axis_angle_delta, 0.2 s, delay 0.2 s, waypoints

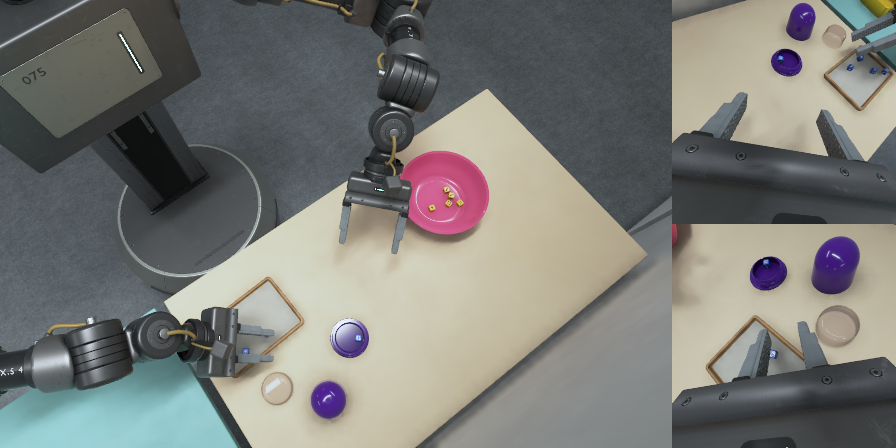R 621 -33 61, 46 59 -66, 79 -61 0, 34. L 594 227 109, 51 -59 -63, -76 -65 0, 86. Base. Camera 764 10 957, -26 21 -94, 62 79 1

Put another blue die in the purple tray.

right position: -2.7 -4.3 0.0; rotation: 0.00 0.01 1.00 2.0
left position: 0.0 0.0 0.0
base: 0.0 0.0 0.0
